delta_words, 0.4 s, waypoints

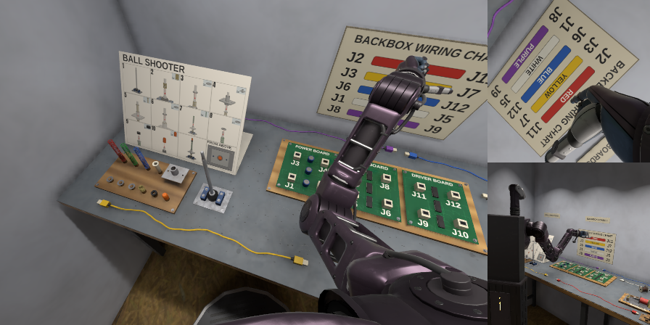R 421 297 447, 98 11 16, -17 15 97, 61, tips 13 -11 103, 13 89 104, 5 36 63, -8 33 56, -18 33 50. Base. Camera 1423, 0 81 59, 100 0 0

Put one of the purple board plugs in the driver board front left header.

R right 25 down 88 near 29 tipaway 6 cw 7 tipleft 29 close 1t500500500i500500500m500500500r500501500l500499500 B500500500
